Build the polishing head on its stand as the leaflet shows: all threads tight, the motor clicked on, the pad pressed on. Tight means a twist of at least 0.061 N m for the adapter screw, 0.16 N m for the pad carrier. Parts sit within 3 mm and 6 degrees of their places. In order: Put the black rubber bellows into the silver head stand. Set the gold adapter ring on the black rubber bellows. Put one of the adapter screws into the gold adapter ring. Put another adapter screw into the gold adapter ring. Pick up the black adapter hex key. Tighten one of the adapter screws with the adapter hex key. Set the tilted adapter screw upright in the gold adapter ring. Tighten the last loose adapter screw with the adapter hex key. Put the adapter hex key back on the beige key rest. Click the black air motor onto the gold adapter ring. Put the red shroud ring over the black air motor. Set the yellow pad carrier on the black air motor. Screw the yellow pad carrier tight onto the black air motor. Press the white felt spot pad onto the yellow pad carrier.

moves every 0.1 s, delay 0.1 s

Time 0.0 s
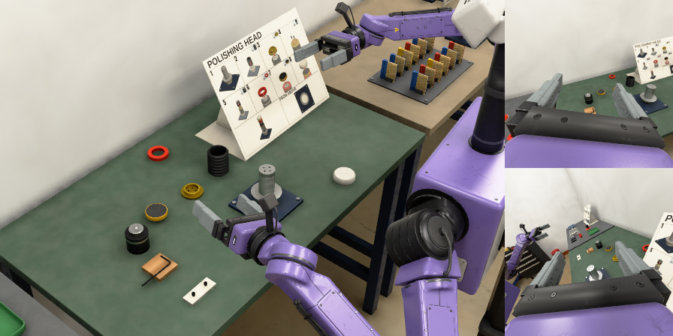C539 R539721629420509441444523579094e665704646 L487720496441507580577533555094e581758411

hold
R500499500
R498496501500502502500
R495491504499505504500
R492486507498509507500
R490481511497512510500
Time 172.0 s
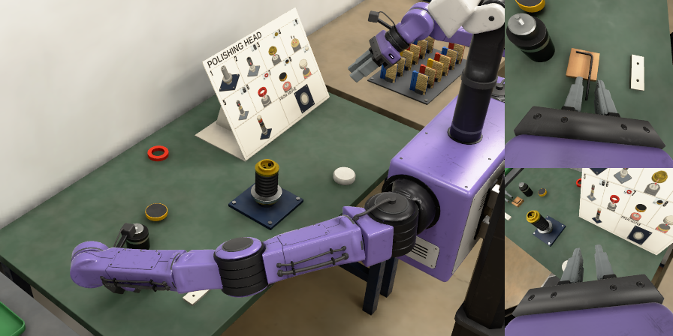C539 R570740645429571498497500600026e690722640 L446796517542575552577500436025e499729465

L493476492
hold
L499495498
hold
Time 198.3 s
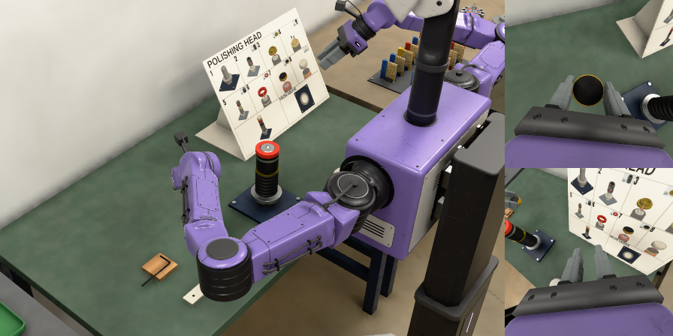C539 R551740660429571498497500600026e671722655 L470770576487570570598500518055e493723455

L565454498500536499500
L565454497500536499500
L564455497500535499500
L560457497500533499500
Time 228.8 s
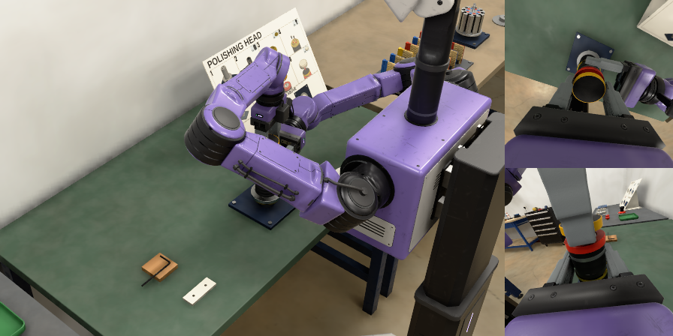C539 R512766583451508413413500549056e615753665 L514755586500600500556500583055e486689508

L499500500500574500500
L499500500500574500500
L499500500500574500500
L499500500500575500500
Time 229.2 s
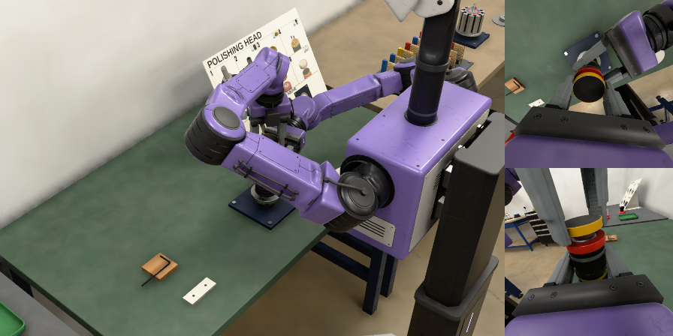C539 R512766583451508413413500549056e615753665 L514755586500600500599500511055e486689508

L499500500500575500500
L499500500500574500500
L499500500500574500500
L499500500500574500500
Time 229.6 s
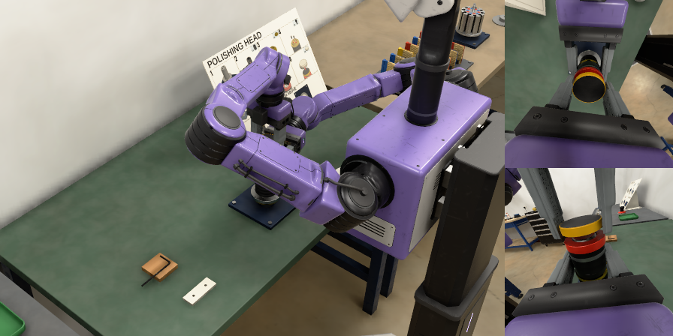C539 R512766583451508413413500549056e615753665 L514755586500600500572500430055e486688508

L499500500500574500500
L499500500500574500500
L499500500500574500500
L499500500500574500500
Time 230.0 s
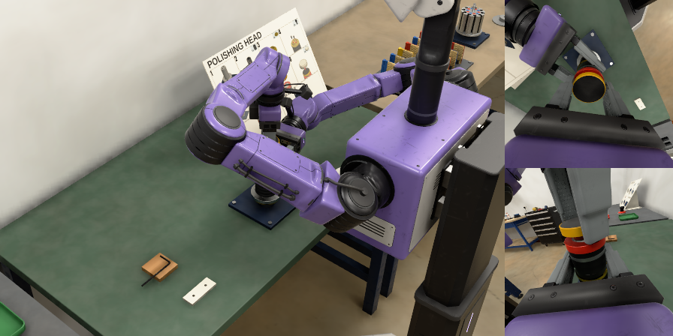C539 R512766583451508413413500549056e615753665 L514755586500600500493500400055e486688508

L499500500500574500500
L499500500500569500500
L499500500500560500500
L499500500500544500500
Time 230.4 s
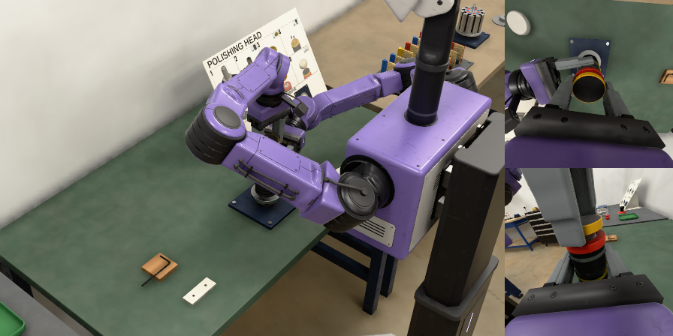C539 R512766583451508413413500549056e615753665 L514755586500600500416500445055e486688508

L499500500500525500500
hold
hold
hold
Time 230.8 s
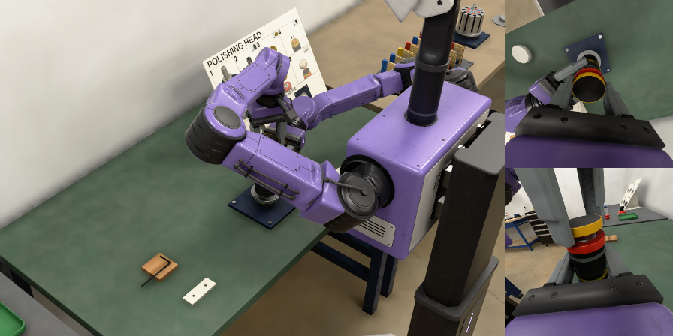C539 R512766583451508413413500549056e615753665 L514755586500600500406500465055e486688508

hold
L499500500500500500513
hold
hold
hold
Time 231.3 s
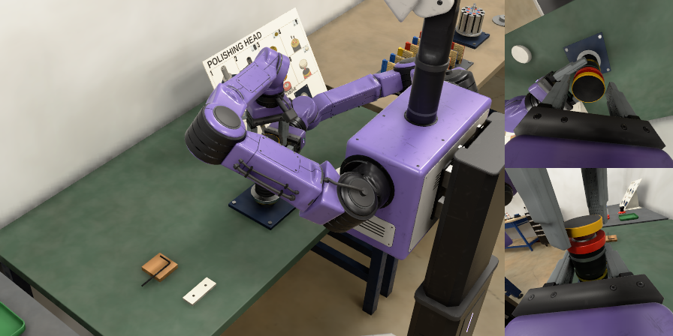C539 R512766583451508413413500549056e616753665 L514755586500600500406500465068e486688508

L500500500500492500500
L500500501500480500500
L500500501500463500500
L500500500500449500500
L500500500500439500500
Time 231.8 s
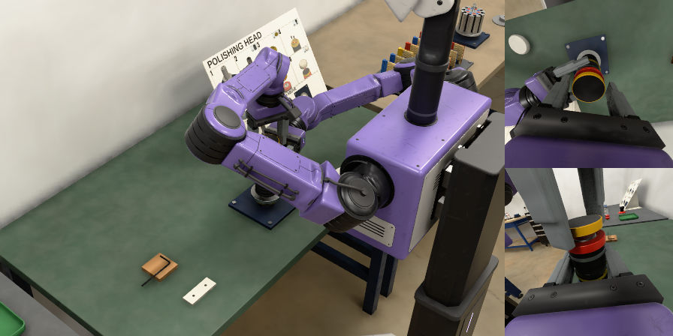C539 R512766583451508413413500549056e616753665 L514755587500600500419500442068e486688508

L500500500500434500500
L499500500500433500500
L499500500500432500500
L499501500501432500500
